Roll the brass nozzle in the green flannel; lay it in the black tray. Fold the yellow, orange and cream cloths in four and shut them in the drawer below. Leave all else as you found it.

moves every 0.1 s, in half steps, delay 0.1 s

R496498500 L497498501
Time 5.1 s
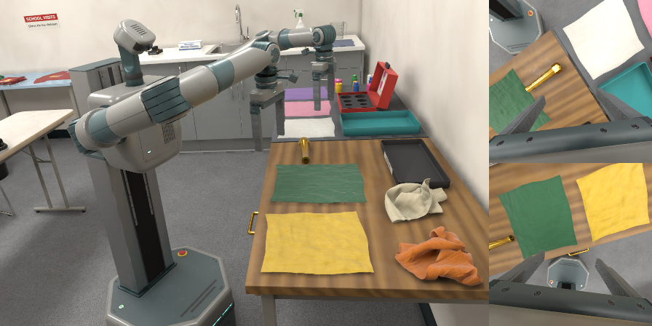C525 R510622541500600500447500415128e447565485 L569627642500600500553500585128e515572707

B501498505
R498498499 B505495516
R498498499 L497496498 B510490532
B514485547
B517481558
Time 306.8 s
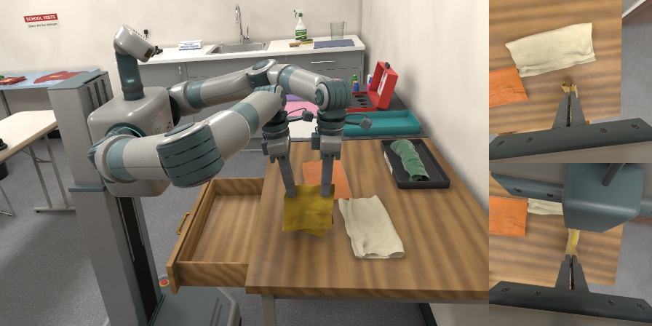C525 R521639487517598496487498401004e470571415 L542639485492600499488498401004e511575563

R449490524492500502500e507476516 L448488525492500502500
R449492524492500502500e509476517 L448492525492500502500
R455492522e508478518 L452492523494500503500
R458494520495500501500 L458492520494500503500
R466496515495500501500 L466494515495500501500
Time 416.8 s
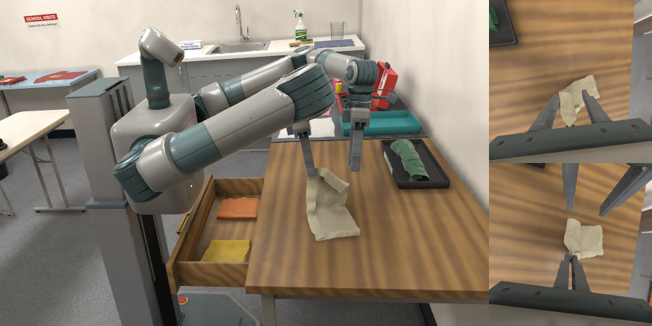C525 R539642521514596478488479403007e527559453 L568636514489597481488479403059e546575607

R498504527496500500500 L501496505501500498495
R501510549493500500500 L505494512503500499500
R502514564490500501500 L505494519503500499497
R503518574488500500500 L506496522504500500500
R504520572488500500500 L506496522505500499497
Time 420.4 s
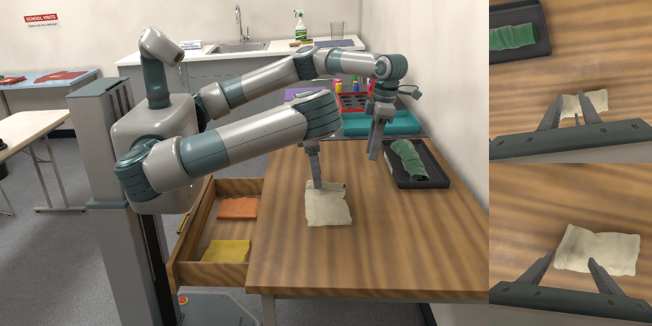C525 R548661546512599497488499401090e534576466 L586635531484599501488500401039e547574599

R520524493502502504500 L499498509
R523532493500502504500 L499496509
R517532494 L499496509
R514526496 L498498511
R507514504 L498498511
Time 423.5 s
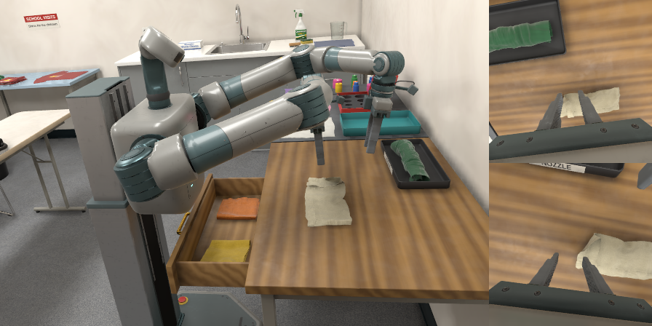C525 R554655573508600499488500401060e531579491 L587635543484599502488500401039e545575608

hold
L497496498
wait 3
R499498486500500500488
R500500472500500500476
R503502451501500503500
R504504433501500503488
R507506416500500504500
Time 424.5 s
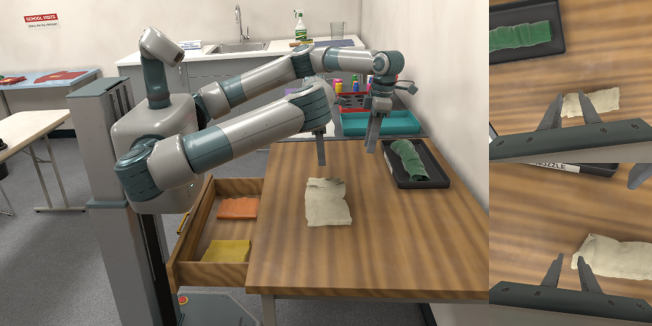C525 R555655565507600499488500401024e533579483 L587635543484599502488500401039e545574608

R508510407500500504488
R508512407501500505500
R507512412501502505488e504504417
R506512427e502504437
R504514445e503512455
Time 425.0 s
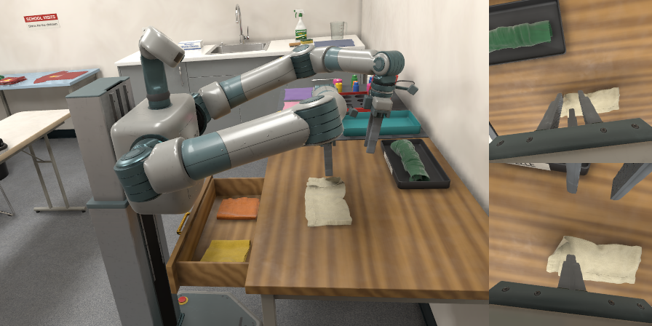C525 R558658546504600500487500401000e535579464 L587635543484599502488500401039e545574609

R504522465e504522473
R506528478e505524484
R504536486e504522493
R502540489e505526496
R500536493
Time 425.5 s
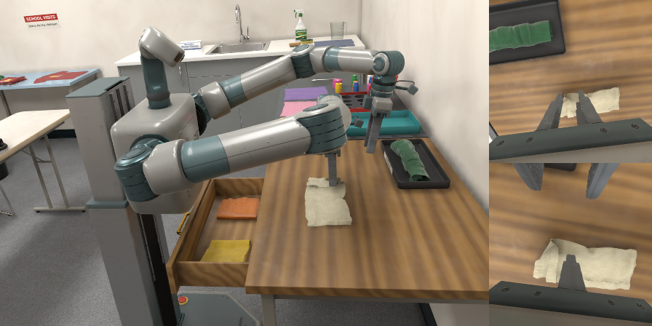C525 R559665541503600499487500401000e535583460 L587635543484599502488500401039e545574609

R500528496
R499516502
R499506509
R500500521
R501498531
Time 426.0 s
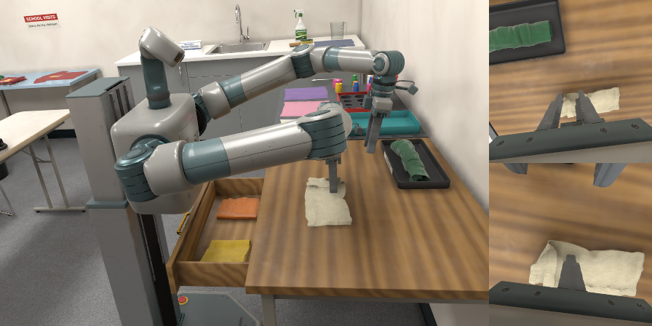C525 R559669542503600499487500401000e536586462 L587635543484599502488500401039e545574609

R500498539
R501498547
R500498551
R501498554
R500498556
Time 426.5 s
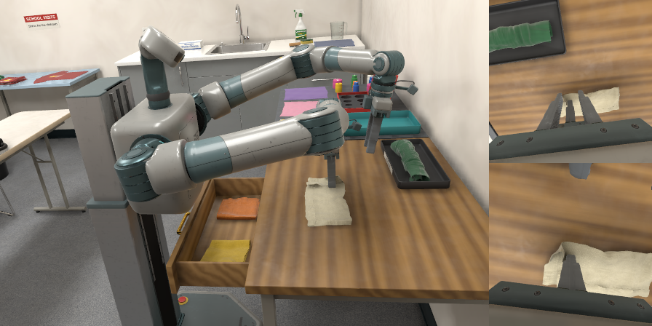C525 R560670553503600499487500401000e536587472 L587635543484599502488500401039e545574609

R500498556
R499498553
R498498547
R496498539
R495496529500498500510
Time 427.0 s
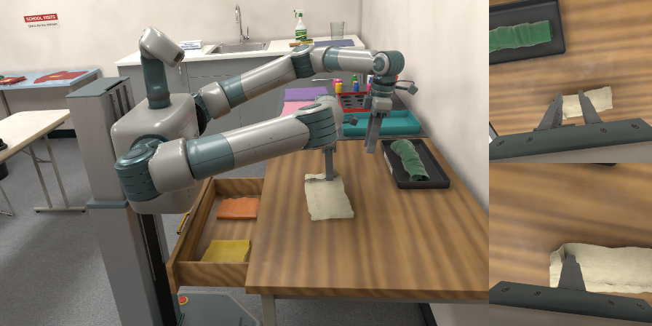C525 R560670563503600499487500401000e535589482 L587635543484599502488500401039e545574609

R491486523500498500508
R490472517500500500513
R485454514
R484444512501500498511
R483444509
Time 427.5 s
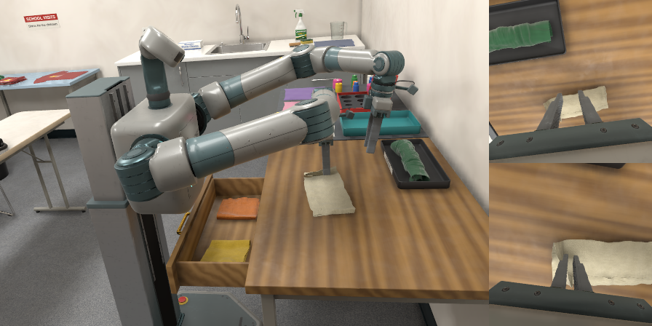C525 R558663569503600499488500401020e533585488 L587635543484599502488500401039e545574608

R487456506
R492472502
hold
hold
hold
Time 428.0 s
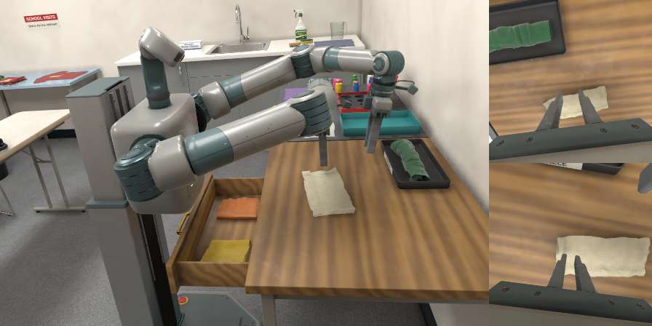C525 R556657570504600499488500401020e533582488 L587635543484599502488500401039e545574608

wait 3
R494498490500502500500 L499498502501498498500
R491496483500504500503 L501498503501494498500
R484496468500510500500 L502498508501486498500
R480494456500512500500 L503496511501480498500e497492505
R474494441501516498500 L504496516504474498500e496492507
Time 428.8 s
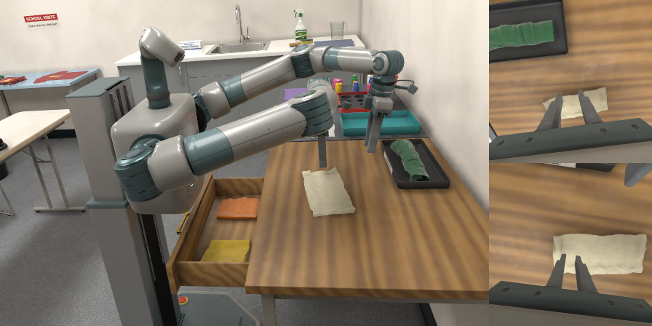C525 R554657565504600499483500401023e533581483 L588635545485599501495501400039e545574610

R470492432501520498503e504478430 L505496519504470498497
R468492424503522499500e501476422 L507500523504468498500
R468492419502524501500e500480421 L508498526505464496500
R469492417500526500500 L509498528506462497500
R471492418500528500504 L507498527506462497500
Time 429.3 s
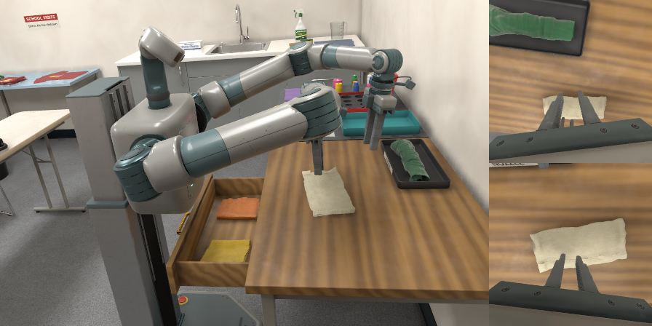C525 R548656548505600500466501406026e534575465 L590635550487599501521504402036e543572614

R474492422500528500500 L506498529506464497500
R479494430500528500500 L503498530505464496500
R484494433500528500500 L501500531505466496500
R489494436502530501500 L496502535502466497500
R493494433502532501500 L491504539502468497500e487498534
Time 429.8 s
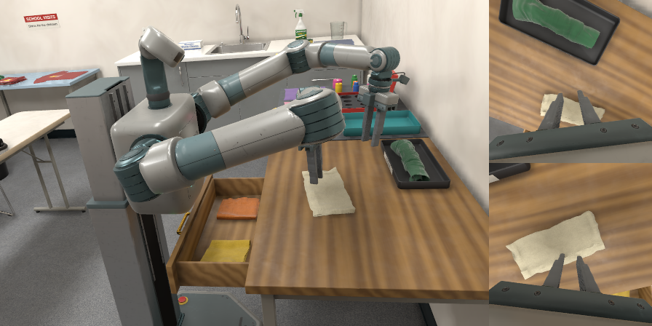C525 R545655533505600499446502416030e532572450 L591635557489599501547506412036e541572619

R494494434501532503503 L486506543502468497500e482498543
R496494435501534503500 L480510546503468495500e479498548
R500496437502534501500 L476512549503466495500e477502551
R501496443502534501500 L473514547503466495500e477506551
R504496449502534501503 L471514541502466497500e477504547
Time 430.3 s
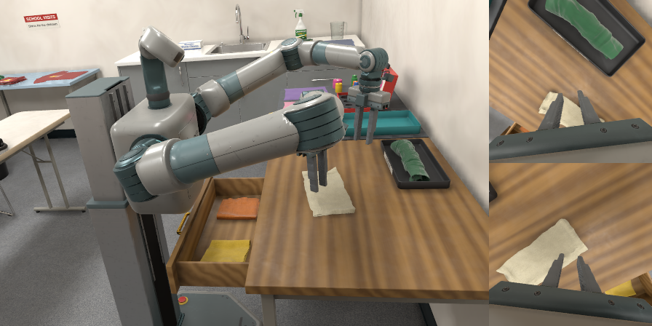C525 R545654519504600500426503433033e528571436 L587638568492600501568506427036e536571631

R507496460502534501500 L470516531502468497500
R509496473500532500500 L468516523502468497500
R514498485499532502500 L467518513502468497500
R519498495501534503500 L465520508502466497500
R525500501501536503500 L461524503502466497500
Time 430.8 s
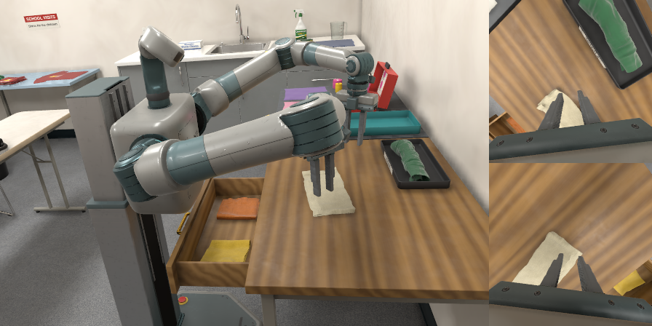C525 R547653513503600499412502452036e527570432 L581642573495600500583504445036e531572638

R530502504502536501500e504498514 L459528499499466497500
R534502506502536501500e505498519 L455530497499466497500
R538500506502536501500e507504520 L455530497499466497500
R538500506502536501500 L455528497501466498500e492504514
R535502507500534500500 L458528496501466498500e493502512
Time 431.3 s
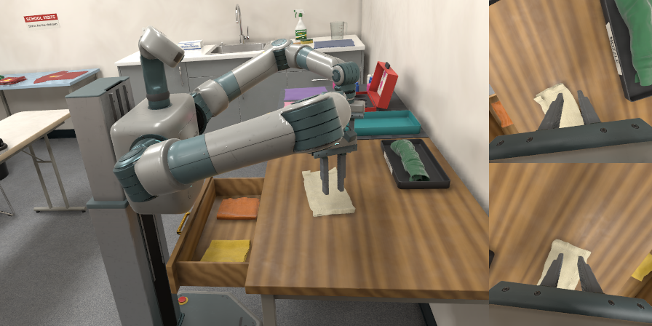C525 R556654515501600500402501481036e528570436 L571650573498600500596502472036e528573645

R533502507500530500500 L462526498501468498500e494502510
R528502507500524500500 L469522498499468497500e495504509
R521500503502518501500 L475516499501470498500
R515500502500512500500 L483510497501474498500
L490504497501482498500
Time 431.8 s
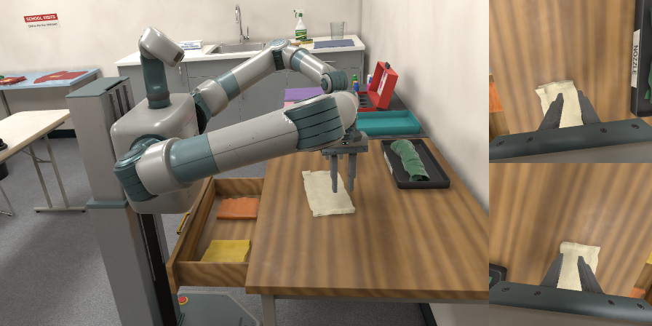C525 R562655516500600500400500499036e529571439 L565655573500600500600500496036e526573647

hold
hold
hold
R498504499 L497504498
R501510498 L497512498500498500500
R501522498 L498522496500496500500
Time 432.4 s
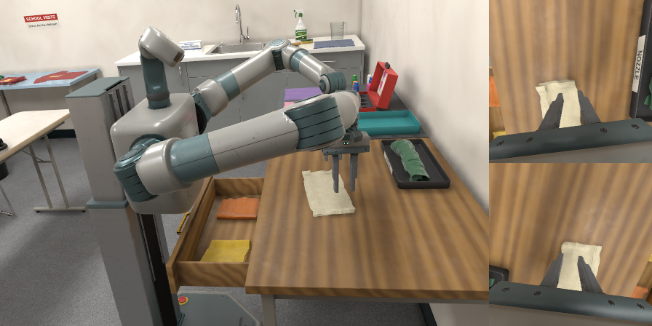C525 R563655516500600500400500500036e530571440 L564655572500600500600500500036e526574647

R504532498 L498532496500494500500
R504540498 L498538496500492500500
R506542497500500500497 L498542496500492500500
R504538498 L498538496
R501534498 L498534496500496500500e510512492
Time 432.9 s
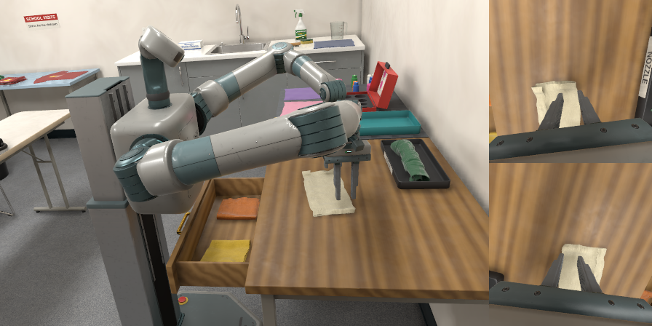C525 R564663516500600499400500500033e531577441 L564664572500600500600500505036e528578646

R499528497 L498526496
R498522499 L498522496
R498518499 L498518499
R498516499 L498516499
R498512499 L498512499
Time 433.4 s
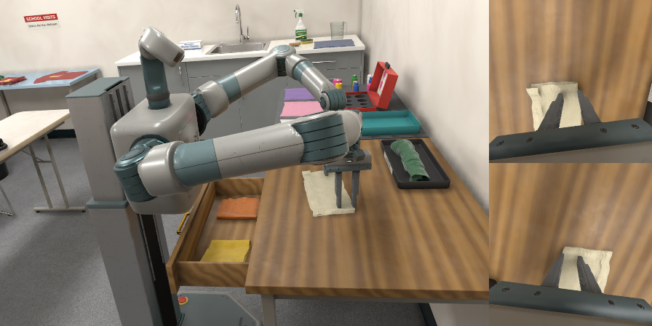C525 R564669516500600499400500500033e532580441 L564669571500600500600500507036e529579645

R498508499501500498496 L498508499500500500493
R499504497 L501504498
R502504497502500501495 L503504499500500500495
R505504499 L505504499
R505504499500500500495 L505504499501500498494
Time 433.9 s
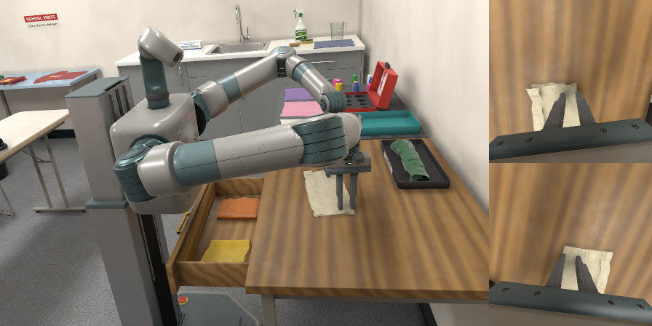C525 R565671516500600500400500500025e533581441 L565671572499600500600501507025e530581645

R505504499 L507504500
R506504497501500498494 L504504500500500500495
R508504498 L506504501
R508504498500500500495 L506504501500500500494
L507504500
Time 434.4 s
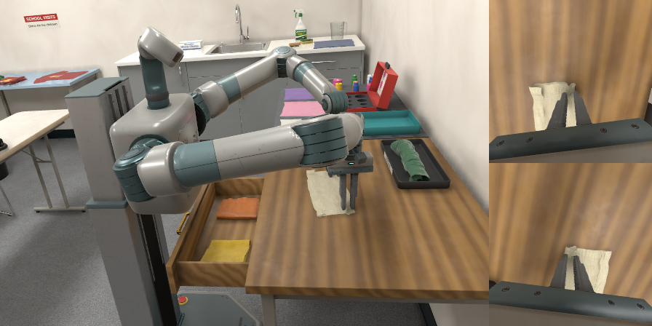C525 R566671516500600500400500500015e533581441 L566671572499600500600501506016e530581645

R505504499500500500496 L506504501499500497496
R505504499 L506504501
R506504497501500498495 L506504501
R506504497
R506504497 L504504500
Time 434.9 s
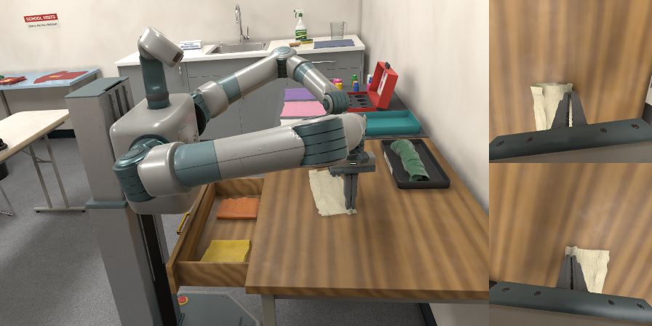C525 R567671516500600500400500500002e533582442 L567671572500600500600500506007e530581645

L504504500
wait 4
R499502497
L500502500
R499500497 L500500500
R499498497 L500498500
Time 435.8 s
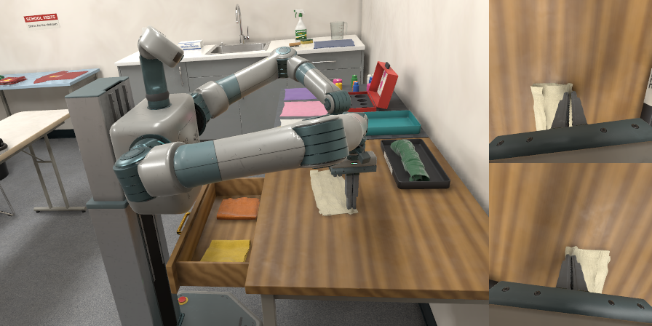C525 R568671516500600500400500500002e533582442 L568671572500600500600500506006e530581644

R499496497 L499496502
R498492499 L497494501
R497490498 L497492501500500500495
R496486500 L496486500
R495482497 L496480500
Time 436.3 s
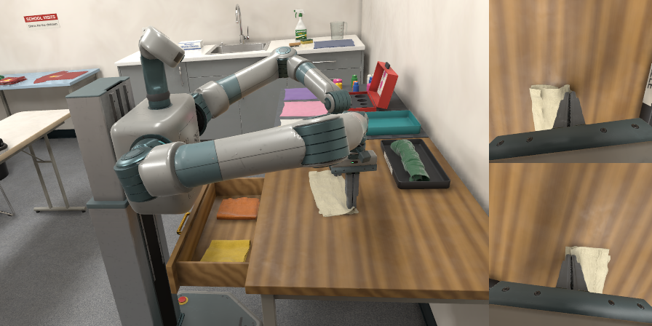C525 R568669516500600500400500500002e533581441 L568670572500600500600500506002e530581645

R494474499 L494474499
R494468499 L494470499
R494464499 L493466500
R492464498 L491462499e495478497
R492464498 L491462499
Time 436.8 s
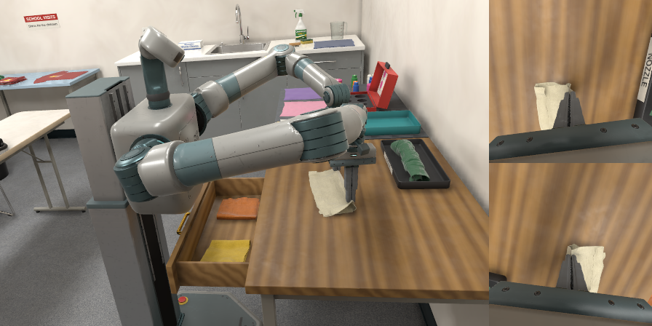C525 R567663516500600500400500500002e532577441 L567663572500600499600500507002e528577646

R492466498 L491466499
R494474499 L493474500
R496482500 L496482500
hold
L498494499
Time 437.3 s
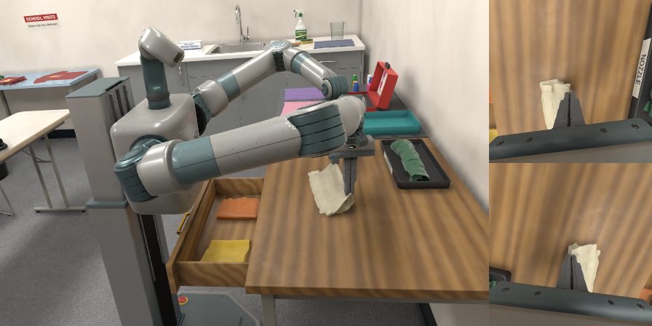C525 R566658517500600500400500500002e531575440 L566658572500600500600500506002e527575646

hold
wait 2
R497492498e500492504 L497492498
R495484497 L497484498
R493470496 L494470499502502501500
R490460497 L494458499
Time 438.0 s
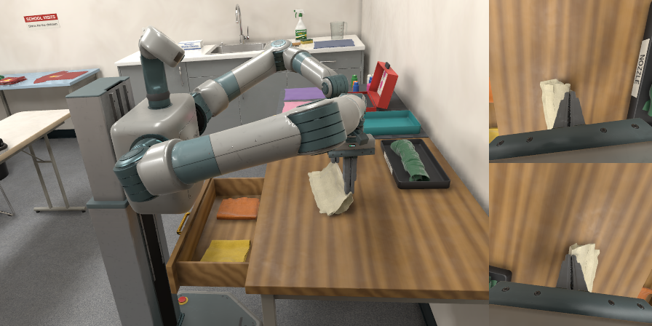C525 R566657517500600500400500500002e530573441 L566657572500600500600500507002e527574646

R490448497500502500500 L492448498501504498500
R489442496 L492442498
R489438496 L490438497500504500500
R486438496 L490436497502504501500
R485440494499502502500 L489440496502504501500e493472492
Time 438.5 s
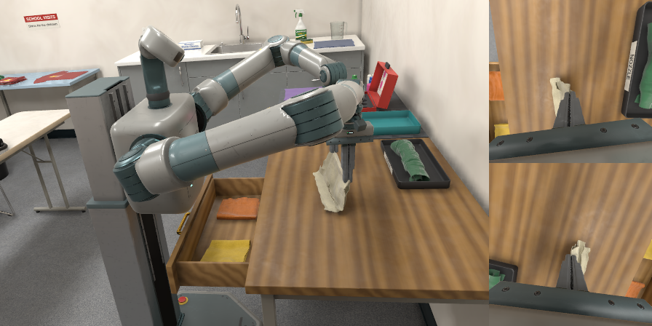C525 R564644516500600501400500501002e527566439 L565645572500600500600500504002e524568646

R485444494 L490444494500504500500e493472492
R484448488500502500500 L490448489500506500500
R482452483500502500500 L490450485
R480454475500504500500 L488454477502506501500
R478456466 L486456469500506500500
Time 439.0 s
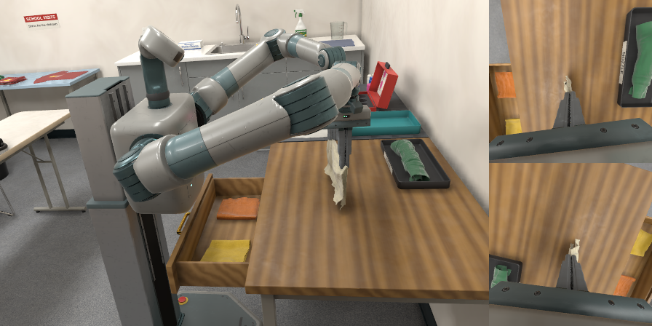C525 R561633514500600500400500502002e524559436 L563633570500600500600500500002e523562644

R476462463500504500500 L484462463500506500500
R474472462500504500500 L484470460500506500500
R471480458499504502500e480486467 L480482458502504501500
R471490455498504503500 L478488455501504503500e516482461
R466494450500504504500 L474494450501504505500e518484457
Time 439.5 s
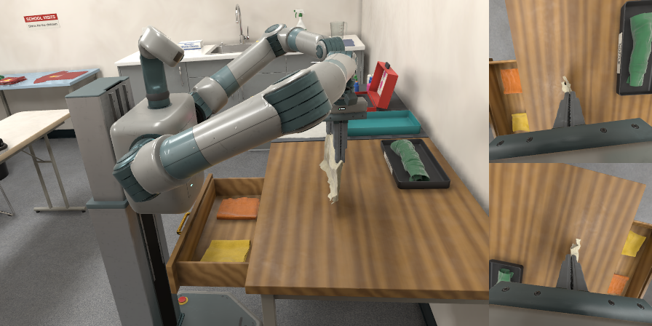C525 R556626506500600500400500505002e519555428 L560626561499600500600501496002e525558638

R462494446500504507500 L471494446501506505500e520486454
R458494441500504507500 L469496442501506505500e521488452
R458496441500504507500 L465496440500506507500e522490450
R456496440500504507500 L465496440500506507500e521490448
R458496441500504507500 L465496440500504507500
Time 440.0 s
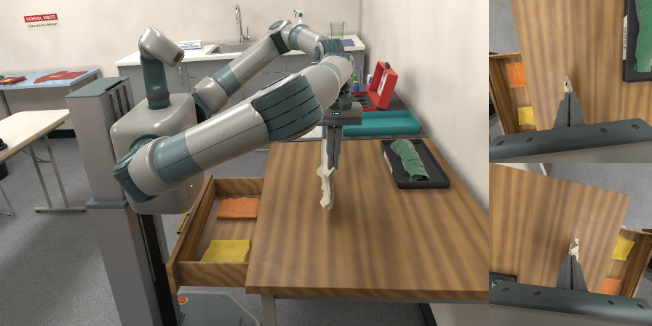C525 R548625493495600501400495509002e513556415 L554625549495600501600505492002e530555627

R462496443499504506500 L466496443500504504500
R463496448499504506500 L468496447500504504500
R466498455 L472498453500504504500
R471498462500502504500 L476498463500504504500
R479498472 L481498473
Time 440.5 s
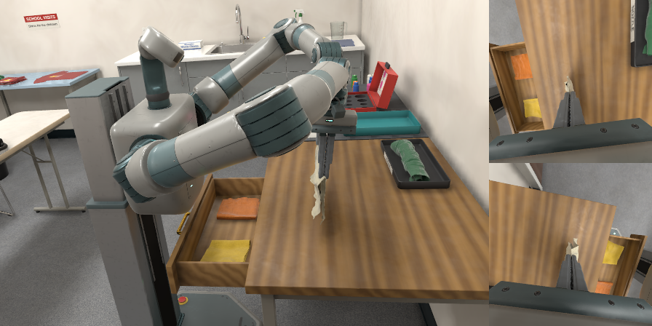C525 R541625482491600501401491511002e508557406 L548625538491600501599509489002e533553619

R486496480501502503500 L488498481
R492498490
R495498497 L497498498
hold
hold
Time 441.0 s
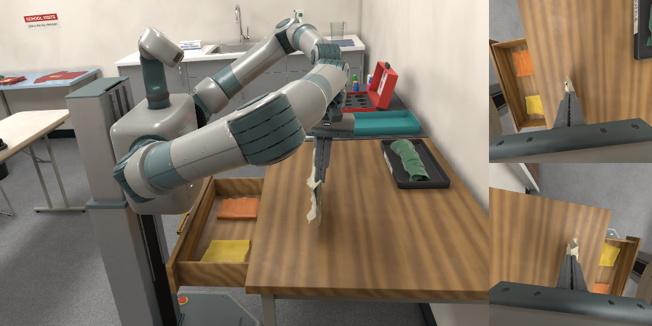C525 R538625478490599502401489512002e505558402 L546625533490599501599510488002e534553615

hold
hold
L498500503
hold
hold
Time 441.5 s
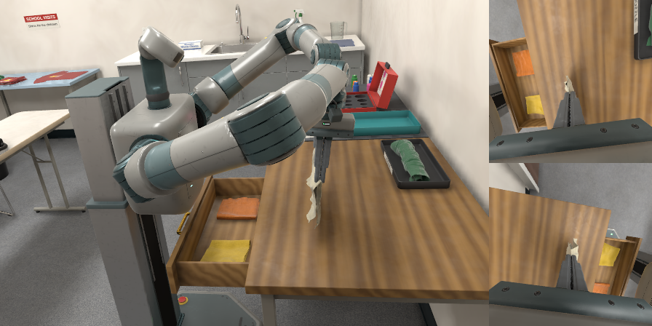C525 R538625478490599502401489512002e505558402 L546625534490599501599510488002e534553616

L499498502
R497498501
hold
hold
hold
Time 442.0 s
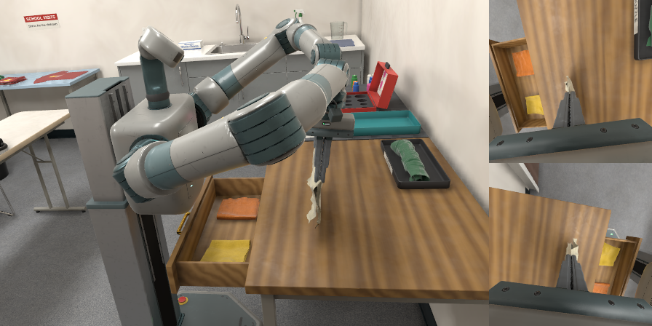C525 R538625478490599502401489512002e505558402 L546625534490599501599510488002e534553616

R498506499499500502500 L499506502502500501500e503500495
R498514499 L499516502501500503500e506506494
R500528500500500504500 L499528502500500504500
R500538500500500504500e514520504 L499538502501500505500
R503544499500500507500e515524502 L502544501501500505500
R503544499500500507500 L504544500502500508500
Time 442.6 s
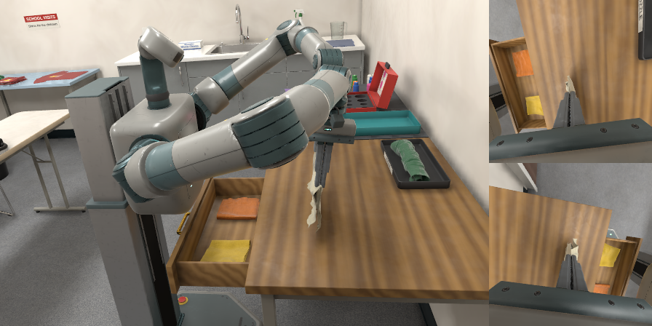C525 R539629478487599502402487512002e507560402 L546629534488599501598512488002e535555615

R511542497502500508500 L512540500501500510500
R518538497501500510500 L519536499501500510500
R531534495502500513500 L530534497502500513500
R538534494501500514500 L537534496502500513500
R541534494501500514500 L542536495504500514500
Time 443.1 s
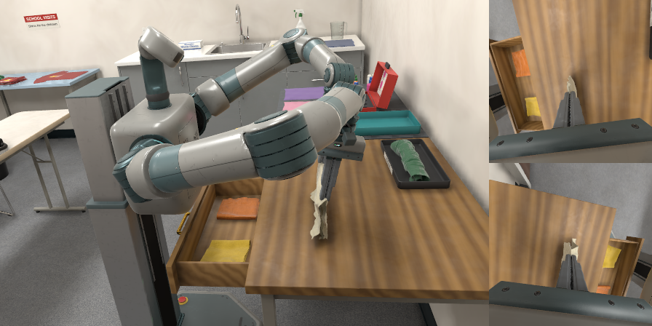C525 R543639478479598503403478512002e512568405 L550640533479598503597522488002e541564612

R543536493501500514500 L544538496504500514500e525540466
R543538493502500513500 L545538494502500513500e525542461
R545538494502500513500 L545538494502500513500e523542460
R543538493502500513500 L542538495502500513500e522544458
R542538495501500514500 L542538495502500513500
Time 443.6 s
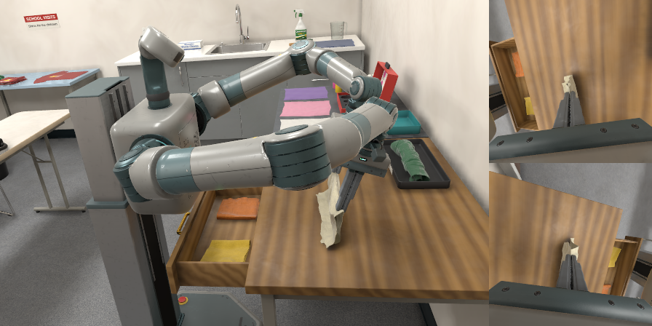C525 R554648476467594505406467512002e520577411 L561648532467594504594533488002e546573604

R541538494502500513500 L540538495502500513500
R538538494502500513500 L540538495502500513500
R536540493502500513500 L537540496504500514500
R538540494500500512500 L538540494504500514500
R538540494499500513500 L537540496504502514500
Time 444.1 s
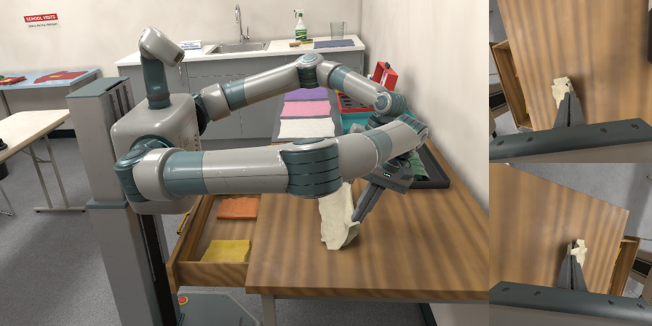C525 R563657475457590506411456511001e526587419 L570657531457590505589544489002e550584594

R536538493500500512500 L535538495503502511500
R531534495500500512500 L532536498501500510500
R525530496501498510500 L527530497502500508500
R518522497 L520522498501500505500
R513514498500500504500 L513514498502500504500
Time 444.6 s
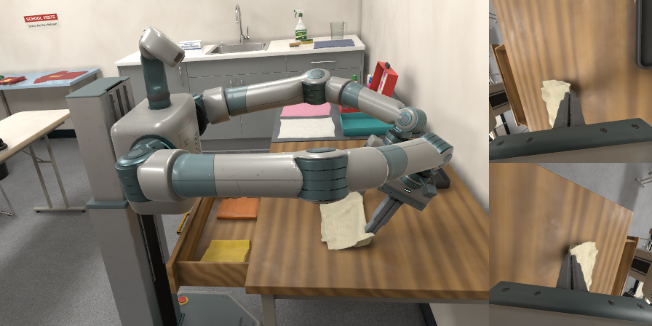C525 R571665474448585507415448511001e531595430 L578666530449586506585552489002e552594583

R505506499 L504506500
hold
hold
hold
R497498501500500500510 L497498501500500500510
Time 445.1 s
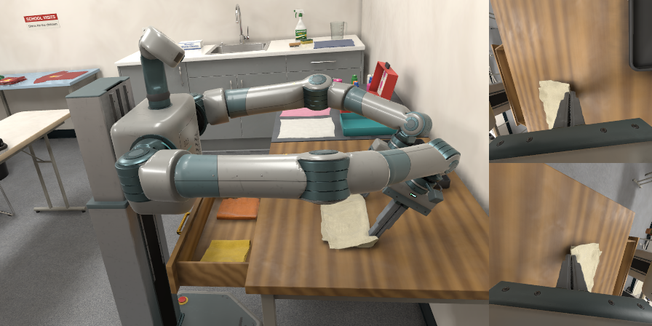C525 R572667474447585507416447511001e532596431 L580667530448585507584553490002e552595582

R497496501500500500516 L499496502500500500516
R498494499 L499494502e499496486
R500492500 L500492500e501500482
R507490500 L506490497e500504477
R514490499 L515490497e500512468
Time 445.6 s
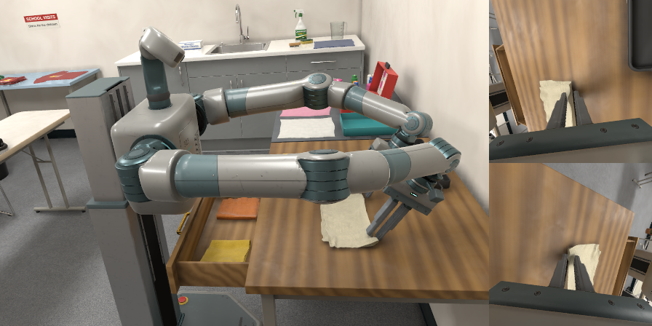C525 R573666474447585507416447511017e532596432 L580666529447585507584553490018e552594581

R527490497 L527490497e499514451
R535488495500498500503 L535488495
R536484493 L535484495
R531480495499500497506 L531480495498502499508
R523470497499500495500 L523470497499502495500
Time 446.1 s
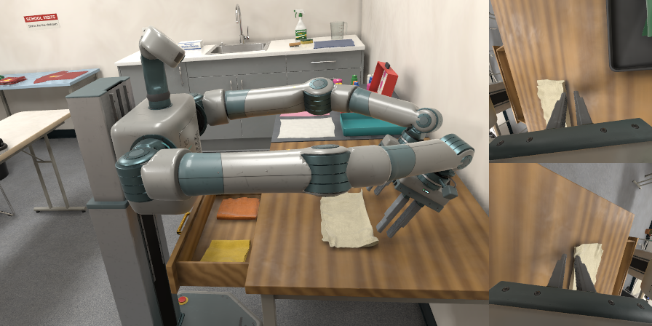C525 R580664473447584507416446510027e535597440 L588664529447585507584553490018e552596572

R517458498498500487506 L517460498500500488514
R513446498497500482500 L513446501499500481500
R511440497497500477507 L512442500497500477507
R510446499496500479500 L509444501496500479500e494442534
R507458500498500483500 L507456500497500482500e496456523
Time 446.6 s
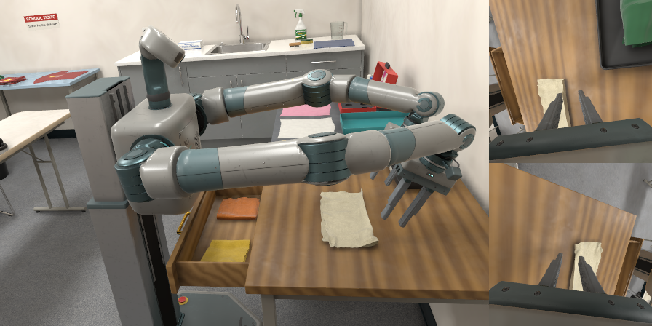C525 R585653472458591505410458511040e533588437 L592653528459591506590542488040e551587575

R504476500499500490500 L503474499
hold
hold
R497498501
L496498502
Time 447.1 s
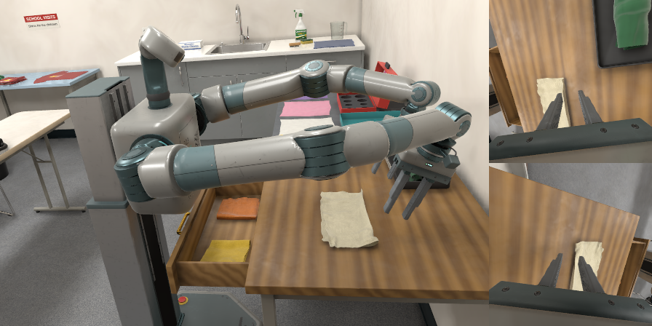C525 R586650472462593505408462512040e532585436 L593650528463593505592538488040e550583577

hold
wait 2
R495498501 L496498502
R495498501
hold
hold
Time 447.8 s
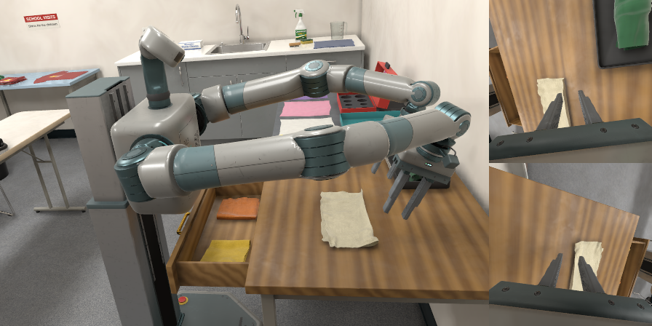C525 R585650472462593505408462512040e532585435 L593650528463593505592538488040e551583578

R493498500503490495504e500490500 L496498500497510498504
R487496502503480490509 L497496498493520496508
R474492505505472487500 L495492497489528496500
R463490508505468487504 L494490494489532496505
R453490512507466488500 L492490490489534496500
